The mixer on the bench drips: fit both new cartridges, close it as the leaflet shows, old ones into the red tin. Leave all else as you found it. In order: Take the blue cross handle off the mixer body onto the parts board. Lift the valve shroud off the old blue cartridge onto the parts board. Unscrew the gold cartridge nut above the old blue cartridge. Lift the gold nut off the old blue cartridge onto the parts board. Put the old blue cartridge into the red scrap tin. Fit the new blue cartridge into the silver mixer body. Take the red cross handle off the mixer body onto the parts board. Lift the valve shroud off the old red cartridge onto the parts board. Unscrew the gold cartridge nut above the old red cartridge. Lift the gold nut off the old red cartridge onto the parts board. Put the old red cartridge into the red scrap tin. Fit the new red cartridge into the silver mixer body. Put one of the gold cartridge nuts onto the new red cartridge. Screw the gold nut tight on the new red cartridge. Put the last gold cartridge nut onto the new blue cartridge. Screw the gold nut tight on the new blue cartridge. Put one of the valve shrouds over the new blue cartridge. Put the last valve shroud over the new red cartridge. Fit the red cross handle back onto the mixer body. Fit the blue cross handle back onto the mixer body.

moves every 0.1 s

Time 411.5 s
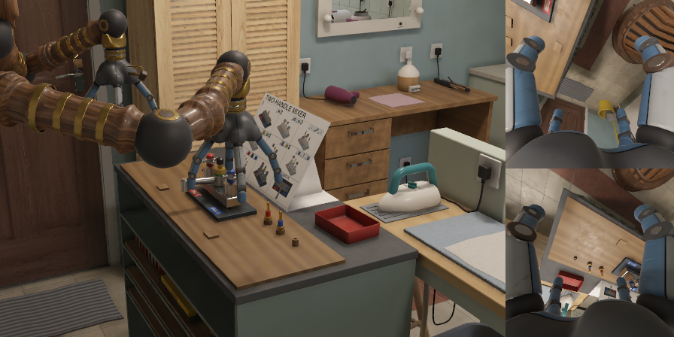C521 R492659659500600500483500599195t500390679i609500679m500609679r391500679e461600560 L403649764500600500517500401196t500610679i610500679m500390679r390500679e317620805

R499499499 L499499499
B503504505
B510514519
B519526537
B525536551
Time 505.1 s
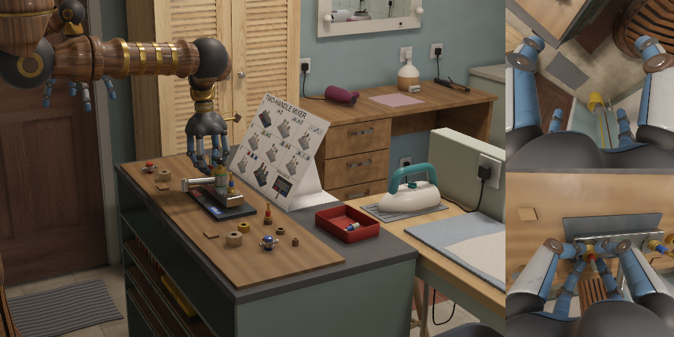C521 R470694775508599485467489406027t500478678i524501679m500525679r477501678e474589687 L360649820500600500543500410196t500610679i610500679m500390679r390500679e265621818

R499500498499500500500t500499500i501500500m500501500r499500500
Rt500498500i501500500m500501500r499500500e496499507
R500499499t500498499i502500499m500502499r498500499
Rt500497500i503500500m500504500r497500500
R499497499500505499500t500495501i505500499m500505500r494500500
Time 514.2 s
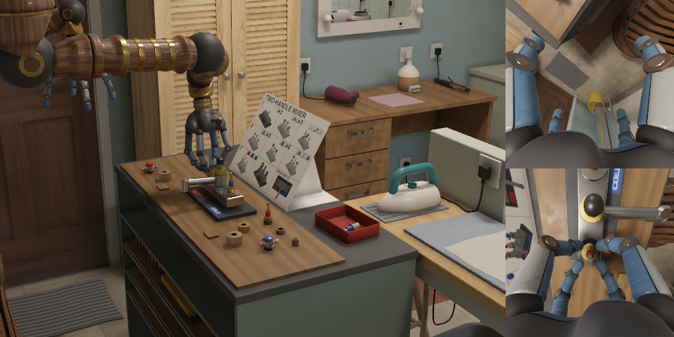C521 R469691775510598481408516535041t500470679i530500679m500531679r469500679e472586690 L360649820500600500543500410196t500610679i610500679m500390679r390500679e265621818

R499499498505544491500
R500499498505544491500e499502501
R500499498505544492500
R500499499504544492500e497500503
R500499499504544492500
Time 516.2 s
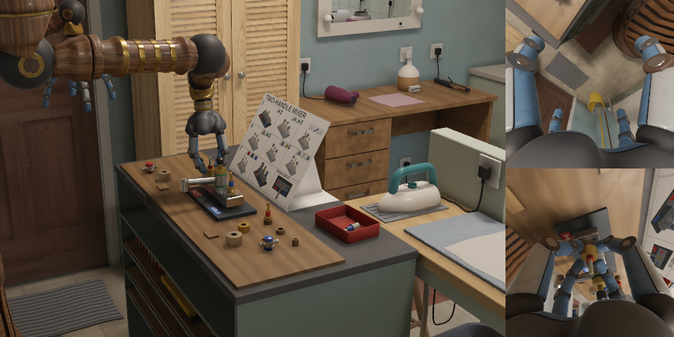C521 R470693775509598482577482439038t500471679i529500679m500529679r471500679e473587689 L360649820500600500543500410196t500610679i610500679m500390679r390500679e265621818

R499502498502516498500t500505500m500494500r505500500e499503500
R500501498501507499500t500505500i495500500m500494500r505500500
Rt500505500i495500500m500499499r505500500
Rt500500499i495500500r500501500
Rt500502498i497500498m500494497r504500498
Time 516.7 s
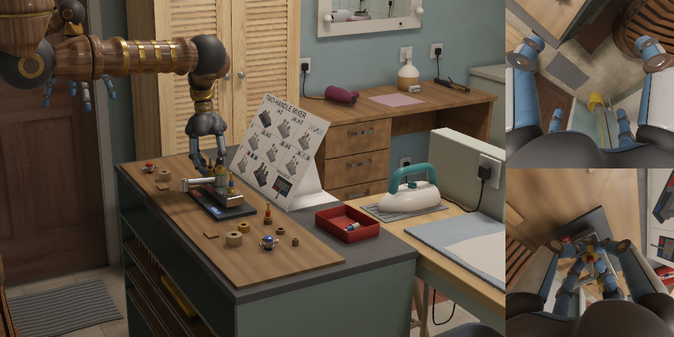C521 R470694775509598483570482431031t500476679i524500680m500527679r474500679e473587689 L360649820500600500543500410196t500610679i610500679m500390679r390500679e265621819

R499499498500499500500t500506497i492500495m500487495r509500495
R499499498500493501500t500508497i490500494m500486495r512499494
R499499499499484503500r511500495
R499499499498472505500e497499505
R499499499497463506500t500508496i490500495r512500495
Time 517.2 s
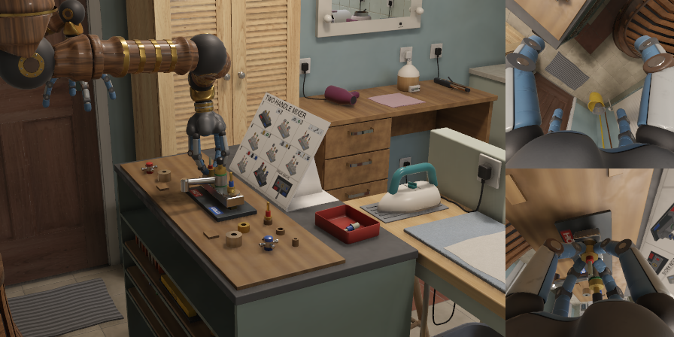C521 R470694775509598483590485458028t500477679i523500678m499524679r475500679e473587689 L360649820500600500543500410196t500610679i610500679m500390679r390500679e265621818

R499499499496458507500t500509496i489500495m501486494r513500494
R499499498496456508500t500510495i487500493m501484492r516501492e498504504
R499499498496455508500i487499494
R499499498496455508500e498501503
R499499498496456508500i488499494m502486493
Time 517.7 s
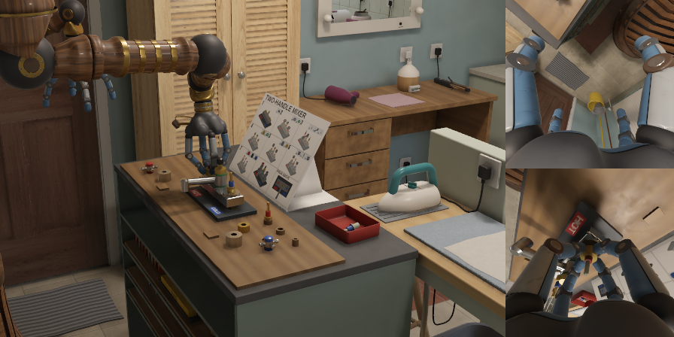C521 R470694775509598483591499542027t500476679i522500678m499523678r475499679e473587689 L360649820500600500543500410196t500610679i610500679m500390679r390500679e265621818

R499499498496456508500e497500505
R499499498496456508500
R499499499495455508500
R499499499495455508500t500512494m502488495e496503506
R500499498496456508500
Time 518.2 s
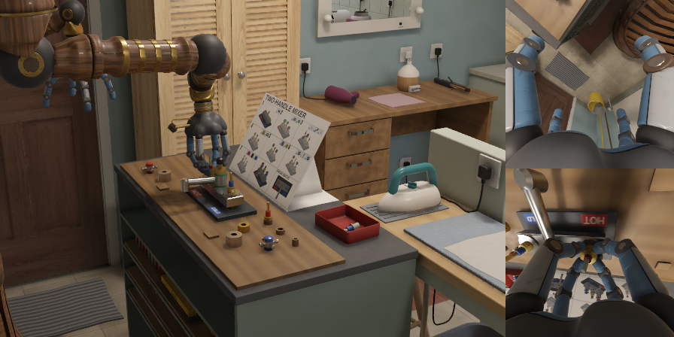C521 R469694775509598484534513593027t500475680i522499678m499522677r475498679e473587689 L360649820500600500543500410196t500610679i610500679m500390679r390500679e265621818

R500499498496456508500i488499495m503489496e498502503
R500499499495455507500
R499499499495455507500e496502506
R499499499495456508500i486499492r513502493
R499499499495456508500e496502506
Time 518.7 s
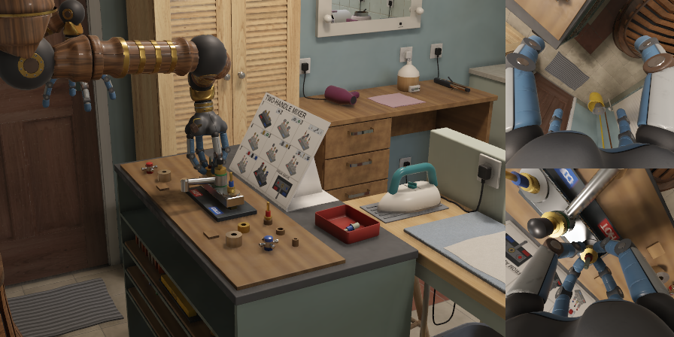C521 R470694775508598483442518580027t500475680i524499679m501522678r477499677e473588688 L360649820500600500543500410196t500610679i610500679m500390679r390500679e265621818

R499499498496455507500
R499499498496455507500t500513493i484500492m500490496r511501495e497500505
R499499498495456507500
R499499499495456507500
R499500499496455508500e497501505
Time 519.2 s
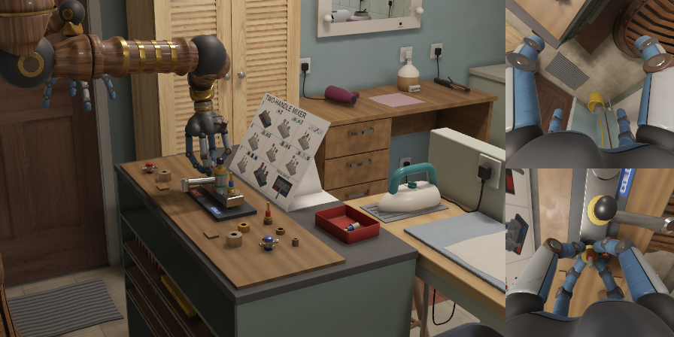C521 R470694775509598483401510505027t500476679i525498679m501523679r478500677e473588689 L360649820500600500543500410196t500610679i610500679m500390679r390500679e265621818

R499500499496455508500
R499499499496456507500i483499491m499487494r510499496
R499500499496456507500e497501505
R499500499496456508500
R499499499496457507500
